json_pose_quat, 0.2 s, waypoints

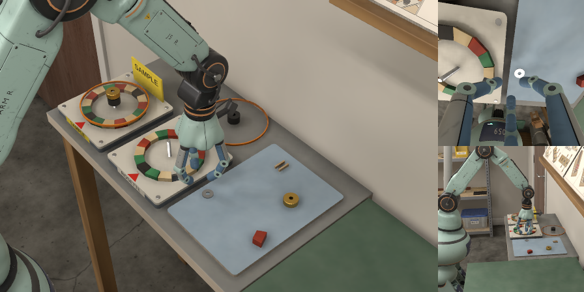R 425 -11 63, -8 -3 -100, -34 -94 6, 35, tips 0 -26 146, 22 13 147, -22 13 147. Base. Camera -82 -757 1002, 43 58 -69, 80 -60 -1
{"arm": {"position": [0.425, -0.011, 0.063], "rotation": [0.022, 0.984, -0.175, -0.036], "gripper": 0.035, "thumb": [0.000, -0.026, 0.146], "index": [0.022, 0.013, 0.147], "middle": [-0.022, 0.013, 0.147]}, "base": [0.000, 0.000, 0.000]}

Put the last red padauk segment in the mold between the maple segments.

{"arm": {"position": [0.428, -0.073, 0.063], "rotation": [0.061, 0.986, -0.121, -0.092], "thumb": [0.000, -0.025, 0.147], "middle": [-0.022, 0.012, 0.147]}}
